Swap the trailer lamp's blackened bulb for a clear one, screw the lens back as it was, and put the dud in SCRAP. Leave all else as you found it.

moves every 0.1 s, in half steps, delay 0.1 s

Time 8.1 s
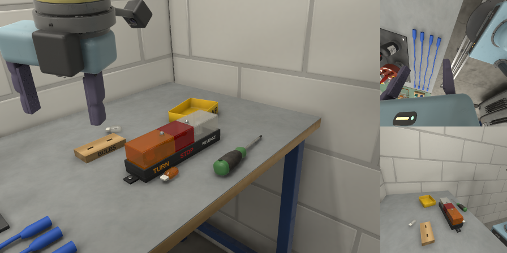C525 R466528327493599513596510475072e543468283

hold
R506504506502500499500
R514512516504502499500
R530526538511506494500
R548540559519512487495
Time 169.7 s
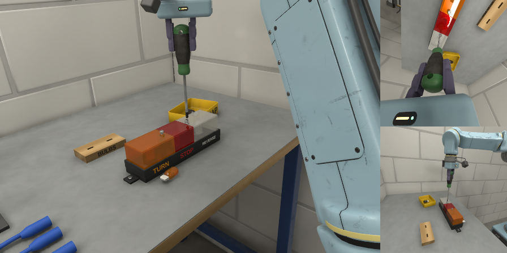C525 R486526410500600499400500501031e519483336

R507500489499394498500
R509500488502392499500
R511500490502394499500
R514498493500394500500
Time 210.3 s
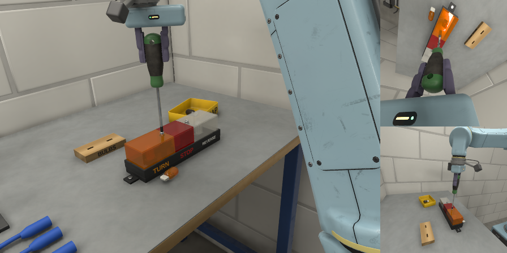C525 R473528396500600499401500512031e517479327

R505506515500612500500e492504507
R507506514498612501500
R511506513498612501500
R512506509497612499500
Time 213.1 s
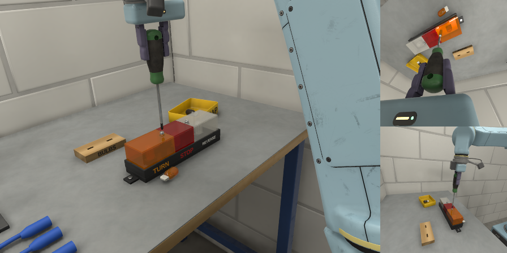C525 R474526393501600500423501436031e520477326

R513500495500398500500
R514498497500400500500
R513500500500398500500
R513500502502398499500
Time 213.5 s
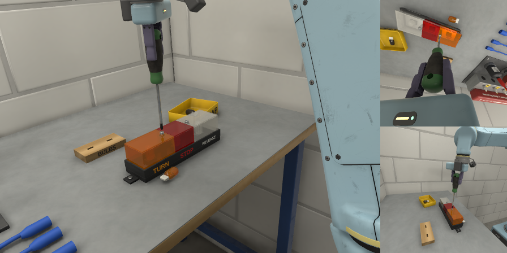C525 R477526392501600500489500401031e523477325

R512500504502400499500
R512500509500398500500e519504512
R510500509499402498500e519506517
R508500510500414500500
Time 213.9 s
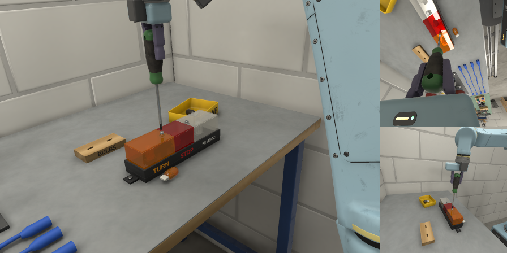C525 R479527394500600501560501420031e527476326

R505498507500432500500
R504498505500458500500
hold
hold
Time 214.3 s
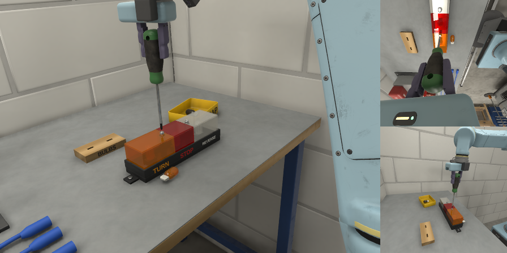C525 R480526395500600501588501452031e529477328

R500500500500500500500
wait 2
R500504500500502500500
R500510500500504500500
R500512500500504500500
R499510498500508500500
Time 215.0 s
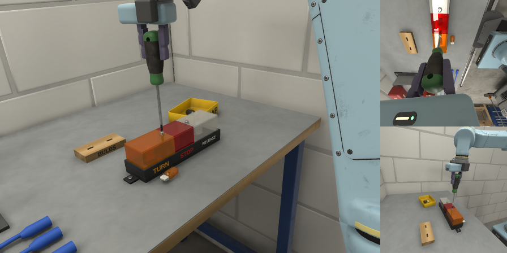C525 R480527395500600501587500451031e529477328

R499508496500526500500
R496508495500550500500
R494508494500574500500
R491508493500592500500
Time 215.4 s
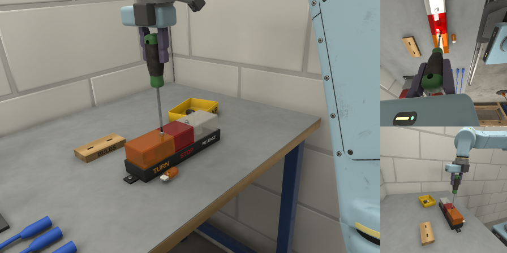C525 R480528394500600501576501435031e528477327

R489508493500600500500
R488508496500600500500
R487508498500602500500
R485508501500602500500
